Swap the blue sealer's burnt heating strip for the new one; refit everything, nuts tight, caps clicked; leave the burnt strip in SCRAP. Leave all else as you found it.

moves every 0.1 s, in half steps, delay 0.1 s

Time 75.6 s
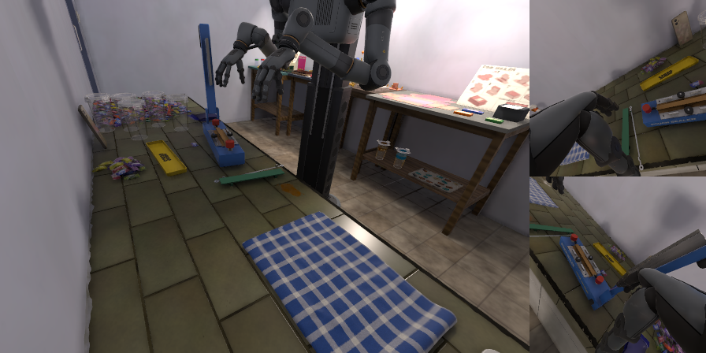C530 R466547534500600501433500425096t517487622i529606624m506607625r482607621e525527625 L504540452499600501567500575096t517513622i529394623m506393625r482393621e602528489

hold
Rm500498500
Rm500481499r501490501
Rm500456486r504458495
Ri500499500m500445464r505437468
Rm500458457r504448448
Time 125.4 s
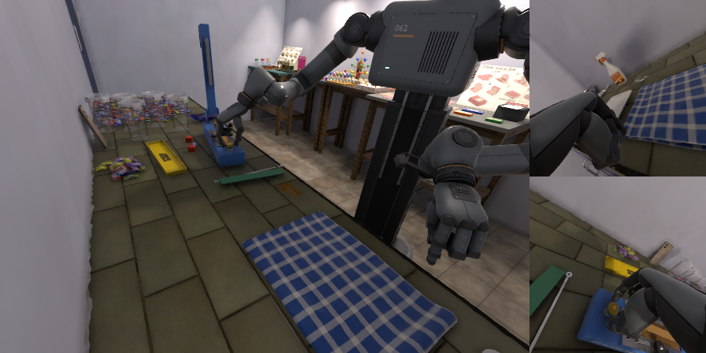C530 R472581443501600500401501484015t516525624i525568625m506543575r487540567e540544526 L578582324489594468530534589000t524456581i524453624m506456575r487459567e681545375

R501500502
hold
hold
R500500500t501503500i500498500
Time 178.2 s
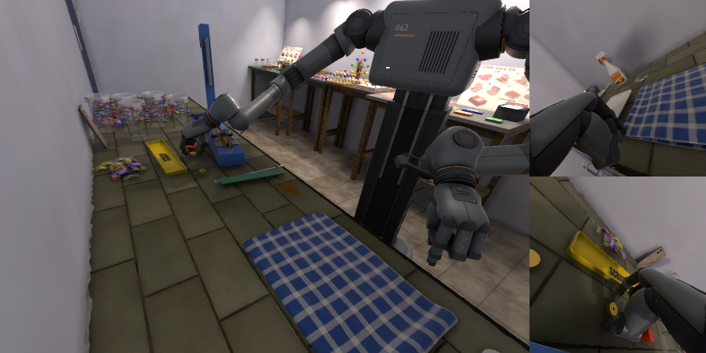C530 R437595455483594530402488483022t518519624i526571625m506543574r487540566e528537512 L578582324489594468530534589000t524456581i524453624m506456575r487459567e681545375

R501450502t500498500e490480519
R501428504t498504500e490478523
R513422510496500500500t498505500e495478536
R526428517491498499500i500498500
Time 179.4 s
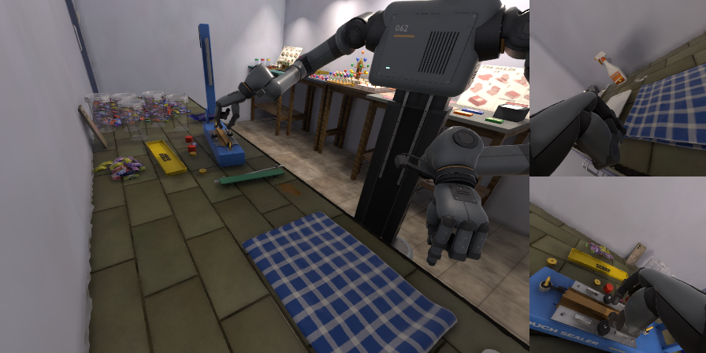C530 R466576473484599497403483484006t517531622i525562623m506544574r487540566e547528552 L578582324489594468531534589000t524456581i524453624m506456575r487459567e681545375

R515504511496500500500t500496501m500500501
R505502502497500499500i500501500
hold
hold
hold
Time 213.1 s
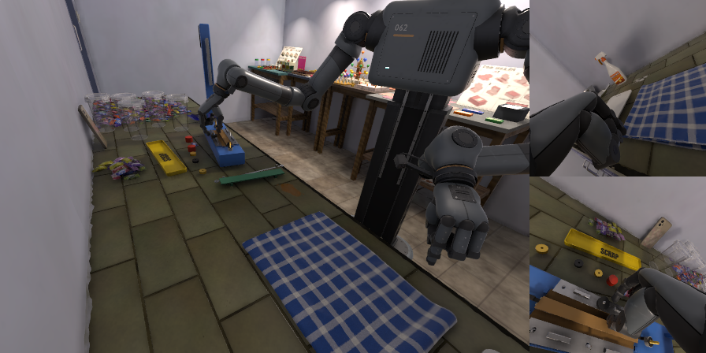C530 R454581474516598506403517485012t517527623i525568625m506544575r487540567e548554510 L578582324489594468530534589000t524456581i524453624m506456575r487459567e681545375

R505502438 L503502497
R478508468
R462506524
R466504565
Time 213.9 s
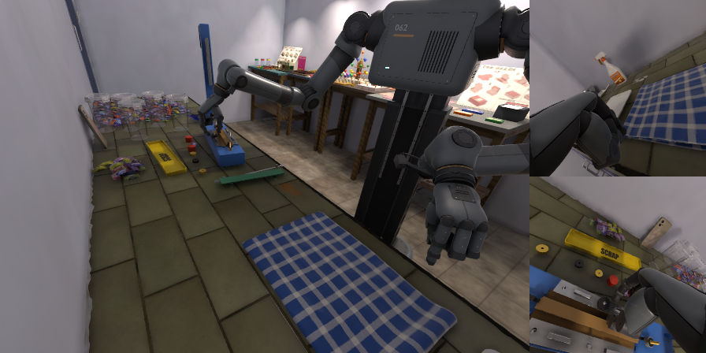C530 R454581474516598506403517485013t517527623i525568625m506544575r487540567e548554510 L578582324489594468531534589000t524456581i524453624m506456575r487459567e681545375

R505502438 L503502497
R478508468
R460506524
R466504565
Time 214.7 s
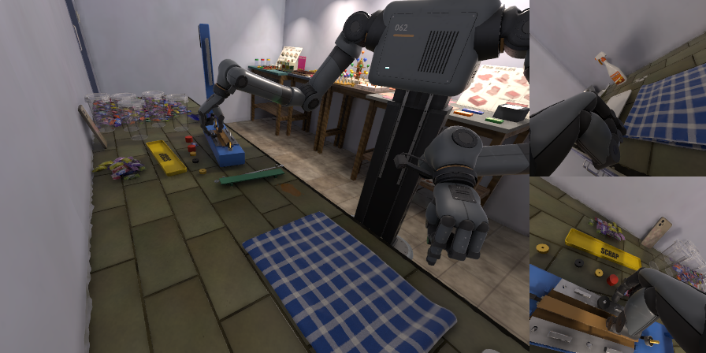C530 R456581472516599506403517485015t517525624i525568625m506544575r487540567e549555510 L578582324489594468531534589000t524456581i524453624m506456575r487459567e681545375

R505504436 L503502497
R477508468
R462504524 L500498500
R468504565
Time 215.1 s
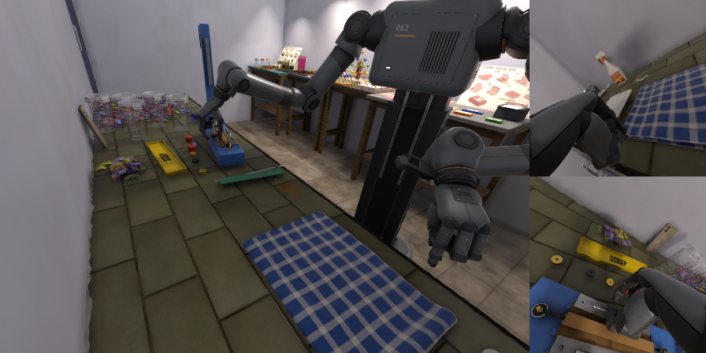C530 R453582466517598506403517485015t517525624i525568625m506544575r487540567e546554506 L579583323489594468530534589000t524456581i524453624m506456575r487459567e682545375

R495498562 L499498503
R524496533 L499500503
R538494476
R532496435
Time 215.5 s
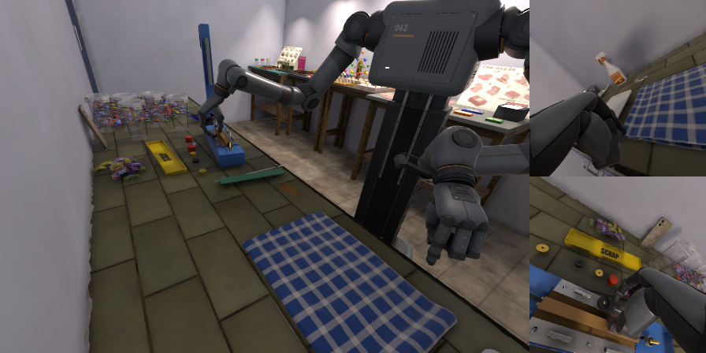C530 R455581472516599506403517485015t517525623i525568625m506544575r487540567e549555510 L578582324489594468531534589000t524456581i524453624m506456575r487459567e681545375

R505502436
R478508468 L501500497
R463504526
R467502567
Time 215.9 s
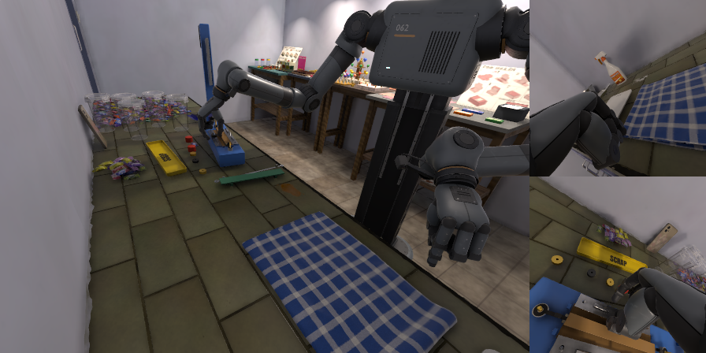C530 R454582464516598506403517485015t517525623i525568625m506544575r487540567e547554506 L578582323489594468530534589000t524456581i524453624m506456575r487459567e681545375

R495498562
R523496532 L499500503
R538494476
R532496435
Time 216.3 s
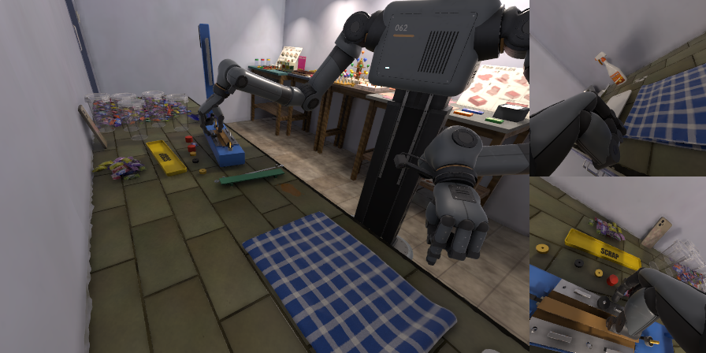C530 R455581472516599506403517485015t517525623i525568625m506544575r487540567e549555510 L578582324489594468531534589000t524456581i524453624m506456575r487459567e681545375

R505502436 L503500497
R478508468
R463504526 L500500500
R467502567
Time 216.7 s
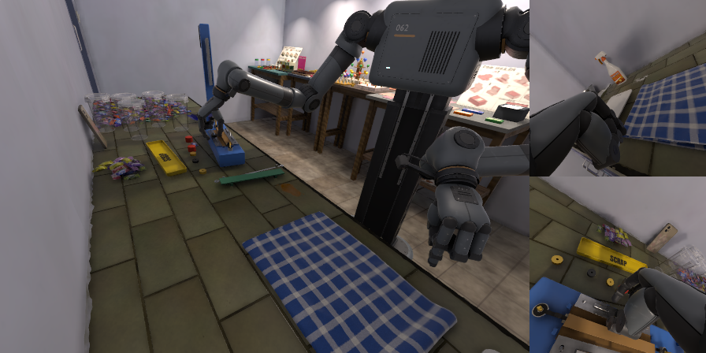C530 R453582466516598506403517485015t517525624i525568625m506544575r487540567e546554506 L579583323489594468530534589000t524456581i524453624m506456575r487459567e682545375

R497498562
R522496539
R522494513 L498500501
R510496503
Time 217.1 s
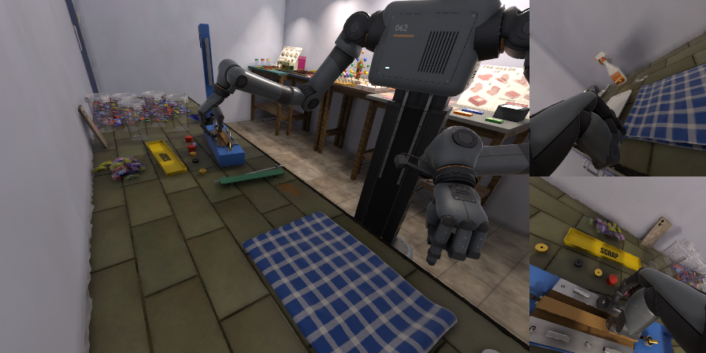C530 R454581475516599506403517485015t517525624i525568625m506544575r487540567e549555511 L578582324489594468530534589000t524456581i524453624m506456575r487459567e681545375

R501500497 L502500499
L502500499
hold
hold
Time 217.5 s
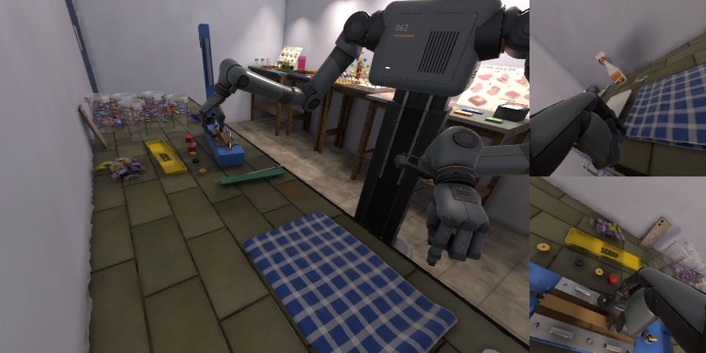C530 R454581475516598506403517485014t517525623i525568625m506544575r487540567e549555511 L578582324489594468531534589000t524456581i524453624m506456575r487459567e681545375

hold
R501500502
hold
hold
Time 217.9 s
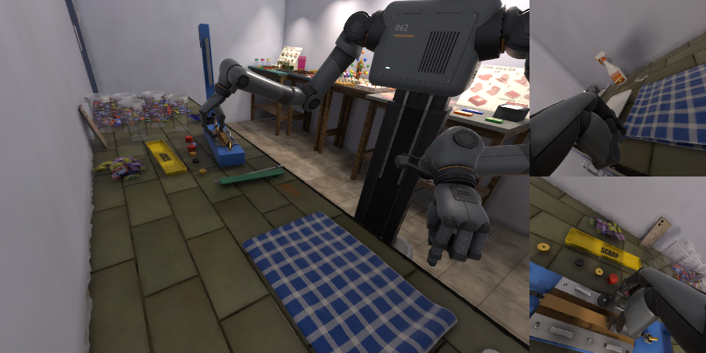C530 R455581475516598506403517485014t517525623i525568625m506544575r487540567e549555511 L578582324489594468530534589000t524456581i524453624m506456575r487459567e681545375

hold
R515500462
R523500428
R505502436
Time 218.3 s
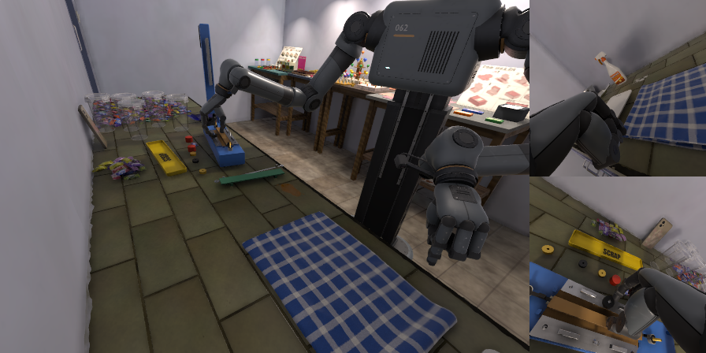C530 R456581471516599506403517485016t517525623i526571626m506544575r487540567e549555510 L578582324489594468531534589000t524456581i524453624m506456575r487459567e681545375

R479506470
R463504526
R467502567
R495498564 L497498503
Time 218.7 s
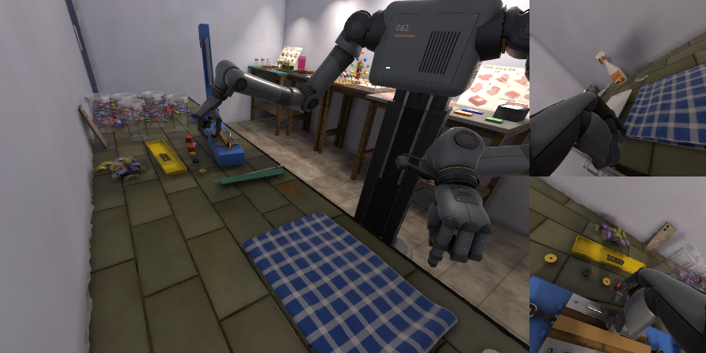C530 R452582468517598506403517485018t519522624i525568625m506544575r487540567e546554506 L579583323489594468530534589000t524456581i524453624m506456575r487459567e682545375

R524496533
R538496476
R534498435e508508482
R505502436 L503502497
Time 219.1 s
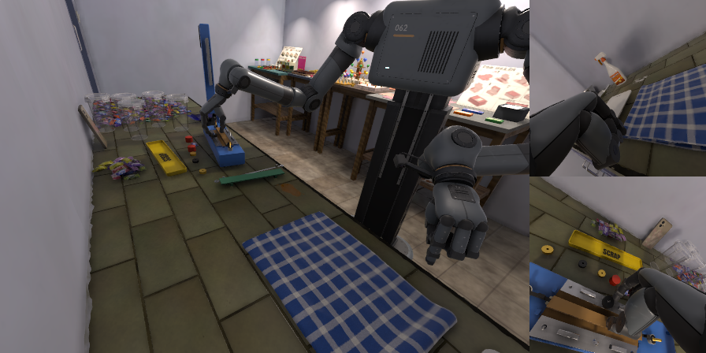C530 R457581469516599506402517485017t517525623i526572626m506544575r487540567e549555509 L578582324489594468531534589000t524456581i524453624m506456575r487459567e681545375

R478506468
R463504526
R468502565
R495496562
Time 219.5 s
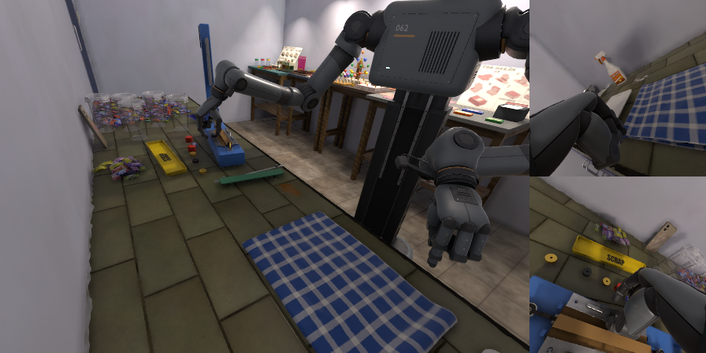C530 R451582470517598506403517485018t518521624i525568625m506544575r487540567e545553508 L579583323489594468530534589000t524456581i524453624m506456575r487459567e682545375

R523496532 L499498503
R538496476 L498500501
R532496435
R505502438 L503502497
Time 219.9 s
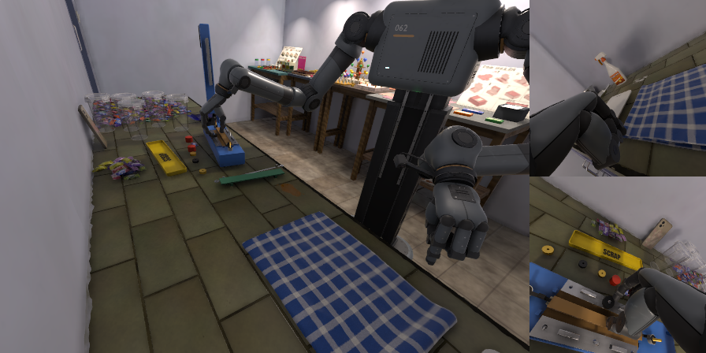C530 R456581471516599506402517485016t517525624i526571626m506544575r487540567e549555511 L578582324489594468531534589000t524456581i524453624m506456575r487459567e681545375

R478508468
R463504526
R467502567
R495496562
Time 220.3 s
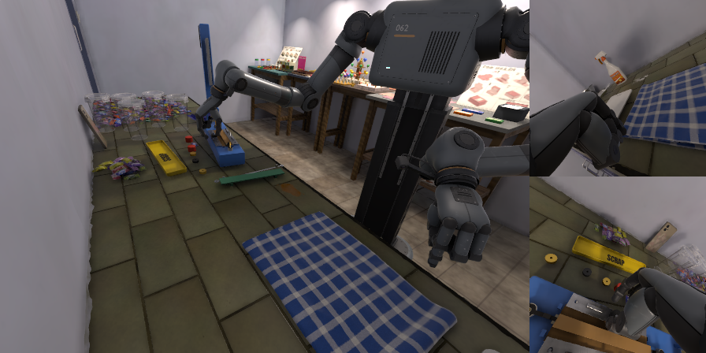C530 R452582468517598506403517485018t519521624i525568625m506544575r487540567e546554507 L579583323489594468530534589000t524456581i524453624m506456575r487459567e682545375

R523496532 L497498503
R538496476
R532498435
R505502436 L503502497
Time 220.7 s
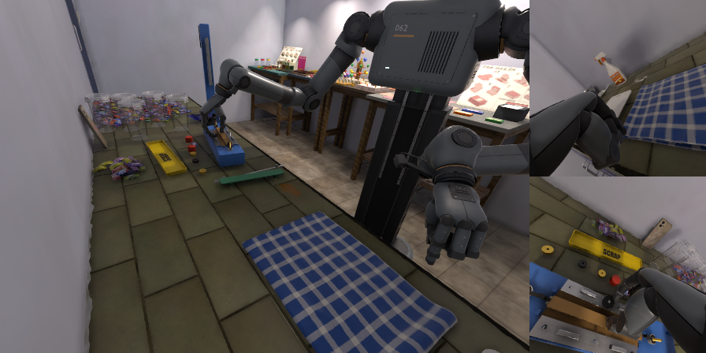C530 R456581471516599506402517485016t517525624i526571626m506544575r487540567e549555511 L578582324489594468531534589000t524456581i524453624m506456575r487459567e681545375

R478506468
R463504526
R468502566
R495498564
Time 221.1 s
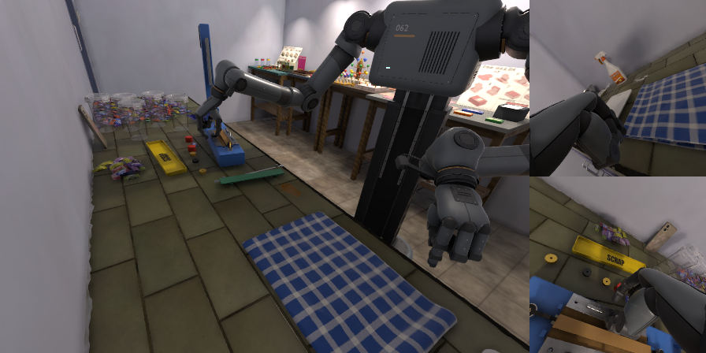C530 R452582468517598506403517485018t519521624i525568625m506544575r487540567e546554506 L578583323489594468530534589000t524456581i524453624m506456575r487459567e682545375

R522496532 L497498503
R538496476
R534496435
R505502436 L503502497
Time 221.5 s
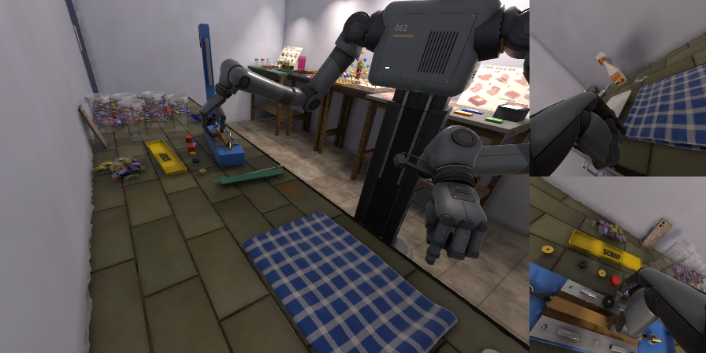C530 R457581469516599506402517485017t517525623i526572626m506544575r487540567e549555509 L578582324489594468531534589000t524456581i524453624m506456575r487459567e681545375

R477508468
R461504526
R468502566
R497496562
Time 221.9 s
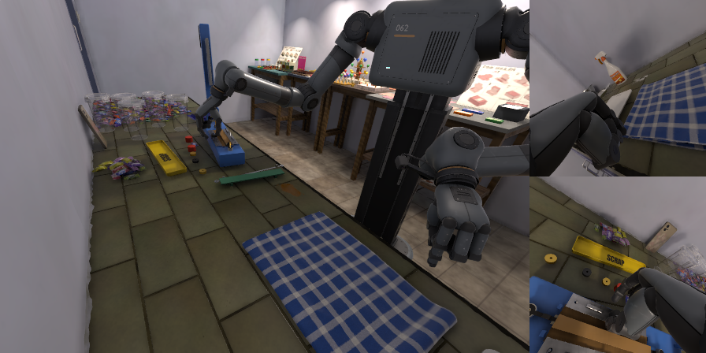C530 R451582470517598506403517485019t518521624i525568625m506544575r487540567e545553508 L579582323489594468530534589000t524456581i524453624m506456575r487459567e682545375

R523496532
R536496477 L498500501
R532498435
R505502438 L503502497
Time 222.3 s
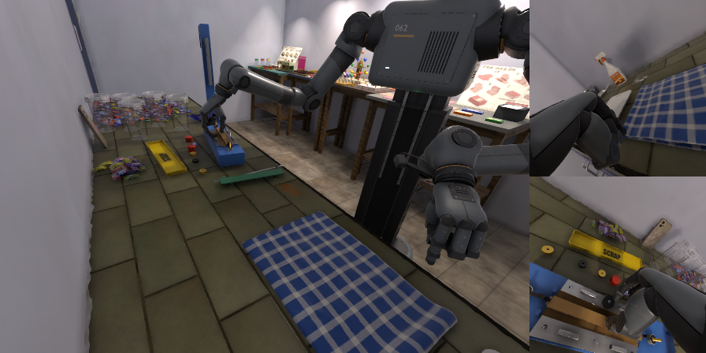C530 R457581469516599506402517485017t517525623i526572626m506544575r487540567e549555509 L578582324489594468531534589000t524456581i524453624m506456575r487459567e681545375

R480506461
R478504487
R491502499
hold
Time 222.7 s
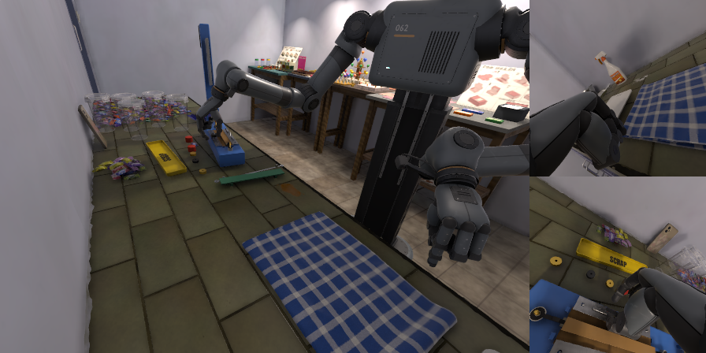C530 R454582464517598506403517485014t517525623i525568625m506544575r487540567e546554505 L578582324489594468530534589000t524456581i524453624m506456575r487459567e682545375

R500498500
R498500505 L498500501
R485500538
R476500570e495492536
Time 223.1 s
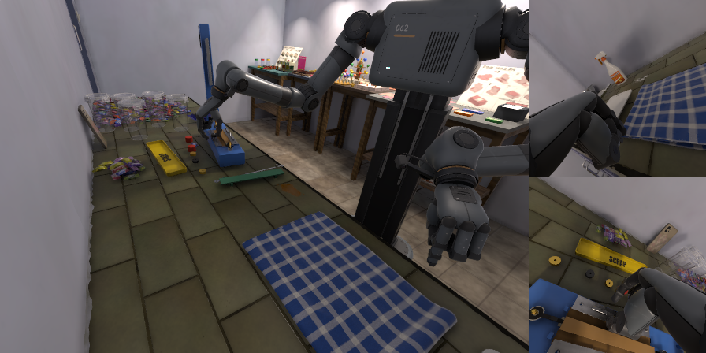C530 R453582465516598506403517485014t517525623i525568625m506544575r487540567e546554505 L578582324489594468530534589000t524456581i524453624m506456575r487459567e681545375

R495496562
R521496530
R537496474
R533496433
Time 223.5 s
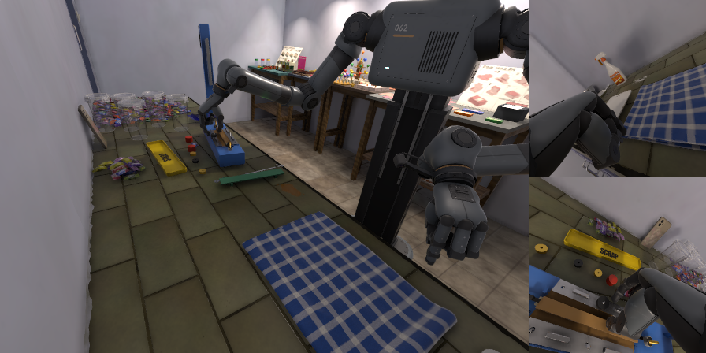C530 R454581474516598506403517485015t517525624i525568625m506544575r487540567e547554511 L578582324489594468531534589000t524456581i524453624m506456575r487459567e681545375

R507502437 L503502497
R480508471
R465506527
R469502562
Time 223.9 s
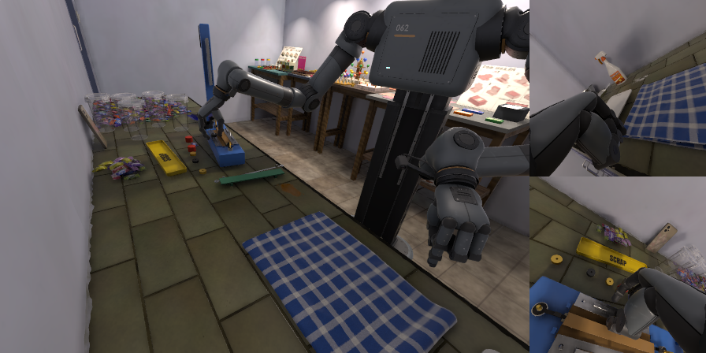C530 R453582466517598506403517485015t517524624i525568625m506544575r487540567e546554507 L578583323489594468530534589000t524456581i524453624m506456575r487459567e681545375

R494496539
R516494498 L498498501
R519496482
hold
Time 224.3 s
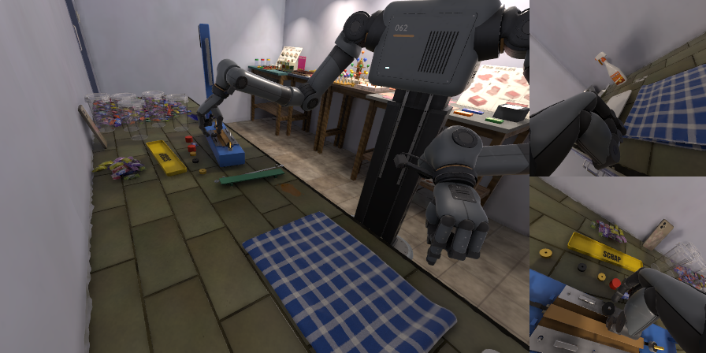C530 R454581470516598506403517485015t517525624i525568625m506544575r487540567e547554509 L578582324489594468531534589000t524456581i524453624m506456575r487459567e681545375

R501498497 L502500499
hold
R500500500
hold
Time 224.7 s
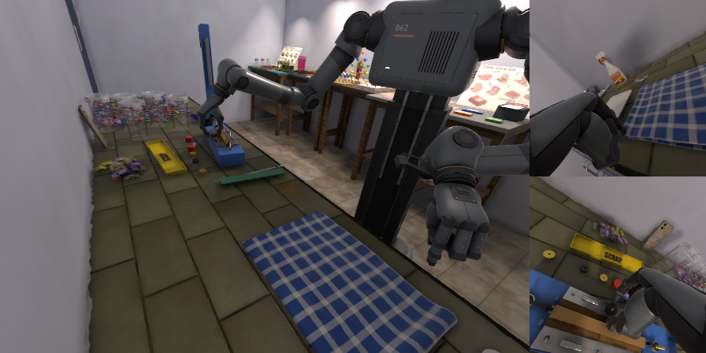C530 R454581469516598506403517485014t517525623i525568625m506544575r487540567e547554509 L578582324489594468530534589000t524456581i524453624m506456575r487459567e681545375

hold
R503500523
R506502536
R517500495
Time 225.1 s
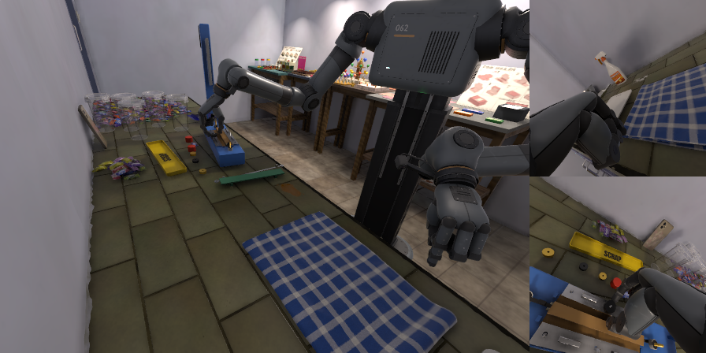C530 R454581472516598506403517485014t517525623i525568625m506544575r487540567e547554510 L578582323489594468530534589000t524456581i524453624m506456575r487459567e681545375

R523500444
R503502436
R478506468
R465504525
